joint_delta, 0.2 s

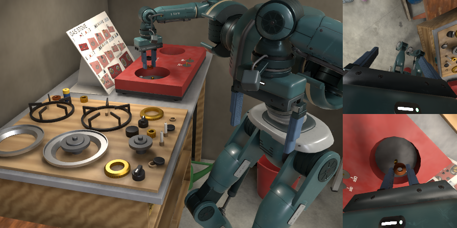R joints 89 125 -90 119 -90 89 -102, 182 -546 113, 0 0 -100, 99 10 0, 32. L joints 119 70 -89 127 -64 106 -107, 315 272 269, 0 0 -100, 22 -98 0, 110. Torso joints 349. Base. Camera 699 643 586, -41 -78 -48, -89 46 0

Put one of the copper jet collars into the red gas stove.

R496502487499492485496469
